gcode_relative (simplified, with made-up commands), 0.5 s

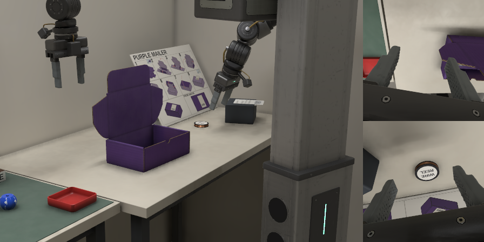R 533 -263 95, 34 12 -93, -35 94 -1, 80. L 443 372 260, -1 -3 -100, 14 -99 3, 65. Base. Camera -969 1044 540, 77 -58 -25, -60 -80 0

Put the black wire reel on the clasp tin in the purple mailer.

T1 G91 G1 X0.1 Y-0.4 Z-0.4 A0.3 B0.1 C-0.3 S80.1
T2 G91 G1 X25.9 Y-5.5 Z0.3 A1.1 B-0.1 C-5.8 S65.0
